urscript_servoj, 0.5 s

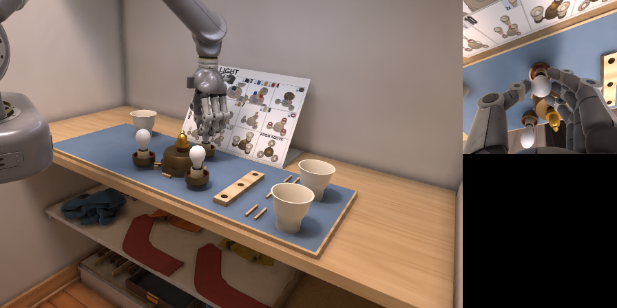R joints -40 46 -31 91 12 60 74, 631 197 120, 0 0 -100, 0 -100 0, 37, tips 0 -28 176, 30 21 177, 0 31 179, -30 22 177. Torso joints 790. Base. Camera 77 -646 440, 57 73 -38, 80 -60 6
servoj([-0.7038, 0.8103, -0.5331, 1.5824, 0.2159, 1.0409, 1.2841])
rq_move(194)
set_thumb([0.000, -0.028, 0.176])
set_index([0.030, 0.021, 0.177])
set_middle([0.000, 0.031, 0.179])
set_ring([-0.030, 0.022, 0.177])
set_torso([0.790])
set_base([0.000, 0.000, 0.0000])

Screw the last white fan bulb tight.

servoj([-0.8769, 0.9256, -0.8204, 1.5729, 0.4487, 1.1698, 2.2272])
rq_move(218)
set_thumb([0.000, -0.021, 0.173])
set_middle([0.000, 0.020, 0.177])
set_base([0.000, 0.000, -0.0002])
